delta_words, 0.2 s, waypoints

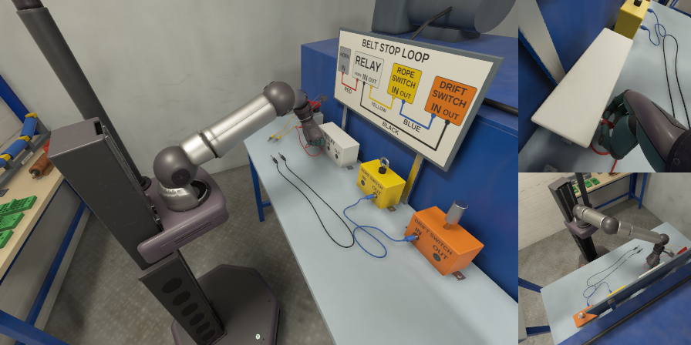R 213 619 956, 21 90 37, 28 31 -91, 1, tips 14 34 107, 18 56 110, 7 45 63, -10 43 56, -22 42 51. Base. Camera 652, -7 62 78, 99 11 0

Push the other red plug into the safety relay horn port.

R right 14 up 3 near 2 tipright 1 close 1t505516489i505480484m500500500r500500500l501500501 B500500500
